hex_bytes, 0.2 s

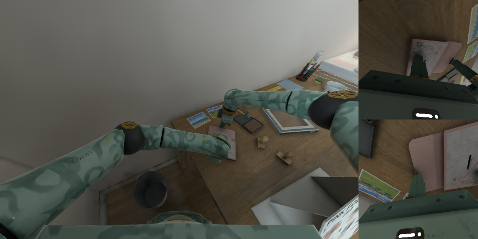R 246 552 416, 1 100 1, -28 1 -96, 0. L 181 561 270, 22 90 37, 25 -42 87, 0. Base. Head 0 50. Camera 588, 0 77 64, 100 0 0

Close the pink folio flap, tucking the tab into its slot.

7357358227DF801800FFF800800800800800800FF6800800800800800
